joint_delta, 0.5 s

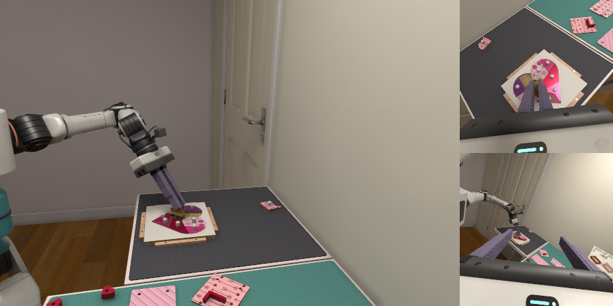R joints 43 31 17 120 -73 87 -27, 403 -157 319, 30 95 -7, 92 -27 27, 128. L joints 125 86 -118 127 -111 70 50, 477 389 52, 58 6 -82, 11 -99 0, 10. Torso joints 205. Base. Camera 974 -218 435, -46 84 -28, 87 49 3

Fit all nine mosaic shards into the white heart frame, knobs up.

L484500493504480486515490 B500500500
